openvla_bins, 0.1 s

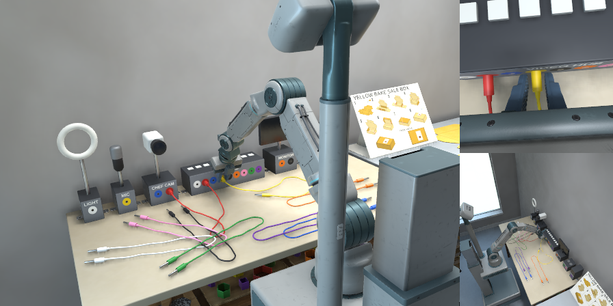R -28 98 1596, -15 65 74, 91 -21 37, 22. Base. Camera 703, -6 -93 -35

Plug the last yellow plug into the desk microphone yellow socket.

130 124 122 128 127 128 52 128 128 128
